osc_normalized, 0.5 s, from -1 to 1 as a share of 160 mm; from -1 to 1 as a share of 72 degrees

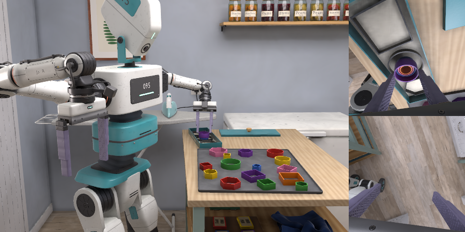R 308 -522 1096, 0 0 -100, 0 -100 0, 128. L 124 584 912, 17 -42 -89, 92 38 0, 58. Base. Camera 975 -1213 1418, -49 85 -21, 87 50 -1

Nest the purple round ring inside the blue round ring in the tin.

[0.000, 0.000, 0.000, 0.000, 0.000, 0.000, -1.00, -0.001, 0.002, -0.081, -0.002, 0.000, 0.000, -0.14, 0.000, 0.000, 0.000]
